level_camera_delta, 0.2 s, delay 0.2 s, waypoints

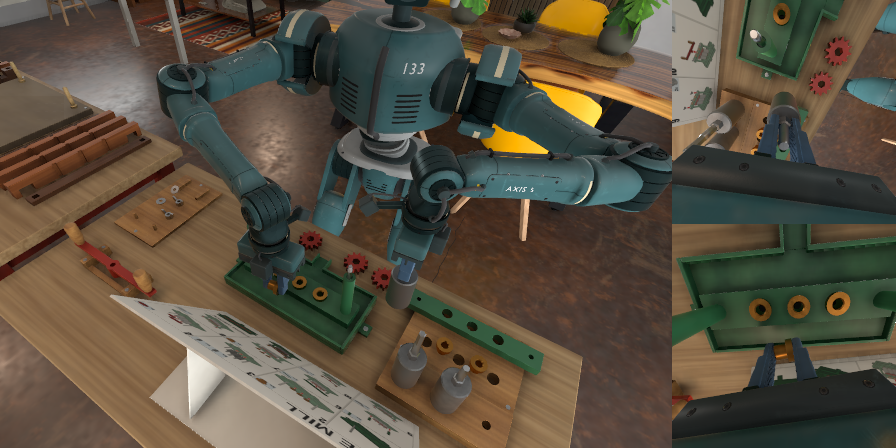R -92 603 415, -1 100 0, 92 0 -40, 24. L 147 507 388, -1 100 -1, 43 1 90, 16. Base. Camera 1475, 3 72 70, 100 -5 0

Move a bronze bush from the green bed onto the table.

R510470510499501499476 L500496501501500500485 B501500500
